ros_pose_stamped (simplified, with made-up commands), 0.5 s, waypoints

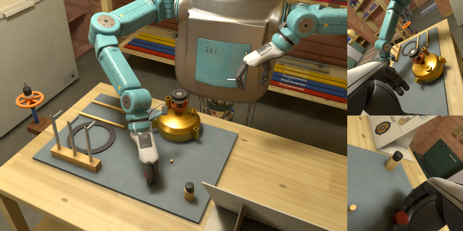R 624 -122 27, 0 0 -100, 87 50 0, 25, tips 15 24 125, 21 64 125, 4 64 125. L 360 121 227, 0 0 -100, -47 88 0, 50, tips 15 -14 124, 21 -79 125, 4 -79 125. Base. Camera 1243 112 792, -75 -20 -64, -27 96 1
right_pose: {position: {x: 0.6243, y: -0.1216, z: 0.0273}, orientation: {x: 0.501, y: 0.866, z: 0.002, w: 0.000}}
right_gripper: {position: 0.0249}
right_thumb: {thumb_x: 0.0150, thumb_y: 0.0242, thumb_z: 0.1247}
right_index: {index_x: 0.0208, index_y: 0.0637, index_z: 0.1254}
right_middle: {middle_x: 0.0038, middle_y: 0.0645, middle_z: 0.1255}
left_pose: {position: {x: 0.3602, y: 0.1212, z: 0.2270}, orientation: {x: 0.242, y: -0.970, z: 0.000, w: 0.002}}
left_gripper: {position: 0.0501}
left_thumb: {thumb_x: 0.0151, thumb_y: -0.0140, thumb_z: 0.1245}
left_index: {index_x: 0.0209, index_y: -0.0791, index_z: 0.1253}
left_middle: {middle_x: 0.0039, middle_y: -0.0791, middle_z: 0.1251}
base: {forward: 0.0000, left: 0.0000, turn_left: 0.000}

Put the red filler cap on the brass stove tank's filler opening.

right_pose: {position: {x: 0.5975, y: -0.1113, z: 0.0516}, orientation: {x: 0.492, y: 0.870, z: 0.002, w: 0.000}}
right_gripper: {position: 0.0076}
right_thumb: {thumb_x: 0.0157, thumb_y: 0.0369, thumb_z: 0.1218}
right_index: {index_x: 0.0203, index_y: 0.0563, index_z: 0.1230}
right_middle: {middle_x: 0.0043, middle_y: 0.0599, middle_z: 0.1235}
left_pose: {position: {x: 0.3601, y: 0.1209, z: 0.2271}, orientation: {x: 0.242, y: -0.970, z: 0.000, w: 0.002}}
left_thumb: {thumb_x: 0.0155, thumb_y: -0.0143, thumb_z: 0.1245}
left_index: {index_x: 0.0210, index_y: -0.0790, index_z: 0.1253}
left_middle: {middle_x: 0.0035, middle_y: -0.0794, middle_z: 0.1250}
